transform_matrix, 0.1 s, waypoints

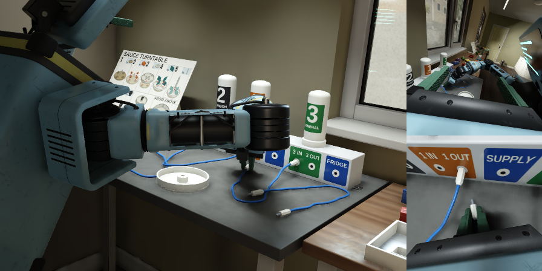R 639 -298 16, 54 15 -83, 24 -97 -2, 13. L 431 50 413, 8 -99 -7, -100 -8 3, 110. Camera -562 -910 467, 81 52 -26, 56 -83 6
right matrix: 0.806 0.240 0.541 0.639 0.189 -0.971 0.148 -0.298 0.561 -0.016 -0.828 0.016; gripper: 0.013
left matrix: 0.036 -0.996 0.076 0.431 -0.067 -0.078 -0.995 0.050 0.997 0.030 -0.070 0.413; gripper: 0.110

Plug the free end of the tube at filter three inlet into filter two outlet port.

right matrix: 0.805 0.240 0.542 0.639 0.191 -0.971 0.146 -0.297 0.561 -0.014 -0.828 0.034; gripper: 0.000
